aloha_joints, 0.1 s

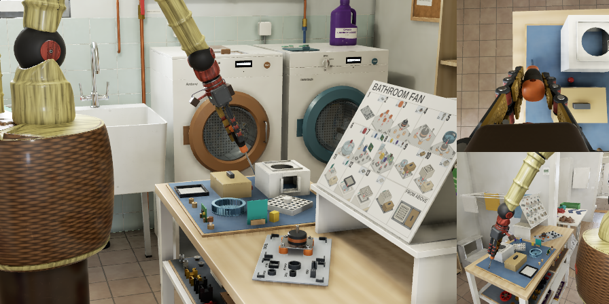R joints -2 10 57 79 -43 13 62, 672 -16 162, 41 -14 -90, -33 -94 0, 31. Torso joints 396. Base. Camera -640 -1631 616, 60 76 -24, 78 -62 0
[-0.040, 0.173, 1.000, 1.381, -0.757, 0.228, 1.085, 0.24, 0.396, 0.000, 0.000, 0.000]

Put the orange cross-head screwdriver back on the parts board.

[-0.037, 0.232, 0.906, 1.453, -0.647, 0.224, 0.982, 0.21, 0.396, 0.000, 0.000, 0.000]
